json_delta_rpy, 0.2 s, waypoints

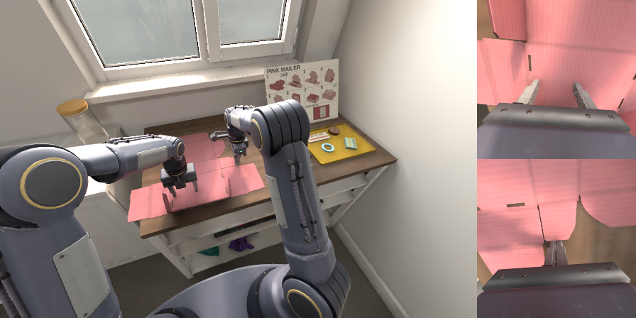R 563 -185 772, 1 0 -100, 100 -3 1, 0. L 469 49 775, 0 0 -100, -3 -100 0, 69. Base. Head -18 47. Camera 47 -25 1356, 65 -21 -73, -31 -95 0

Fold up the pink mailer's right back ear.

{"right": {"position": {"x": -0.1, "y": 5.1, "z": 0.2}, "rotation": {"roll": 0.4, "pitch": 0.1, "yaw": 0.5}, "grip": 0.05}, "left": {"position": {"x": -0.2, "y": -0.2, "z": -7.6}, "rotation": {"roll": 0.3, "pitch": 0.2, "yaw": -0.2}}, "head": {"pan": 0.1, "tilt": 0.0}}
